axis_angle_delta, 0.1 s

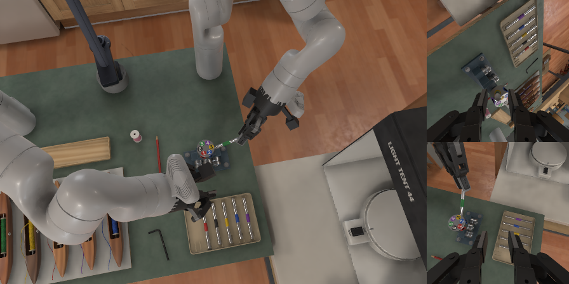R 508 173 270, -6 57 -82, 99 11 0, 31. L 391 321 187, 24 -54 -81, 71 -47 53, 31. Camera 632 153 938, -31 10 -95, 32 95 0

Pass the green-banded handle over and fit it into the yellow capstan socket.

right rotation: 0.34 0.28 0.90 0.1
left position: -0.3 0.9 1.3
